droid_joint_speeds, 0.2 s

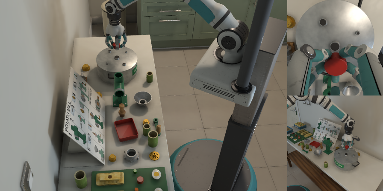R joints 0 51 78 0 51 -168, 700 -1 196, 0 0 -100, -98 21 0, 36, tips 0 -25 146, 25 -9 146, 16 22 146, -15 21 146, -24 -8 146. Torso joints 835. Base. Camera -203 1312 1380, 34 -62 -71, -87 -49 1

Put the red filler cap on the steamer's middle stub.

[-0.01, 0.25, -0.05, 0.00, -0.20, 0.01, 0.86, 0.000, 0.000, 0.000, 0.000, 0.000, 0.000, 0.000, 0.000, 0.000, 0.000, 0.000, 0.000, 0.000, 0.000, 0.000, 0.000, 0.000, 0.000, 0.00]
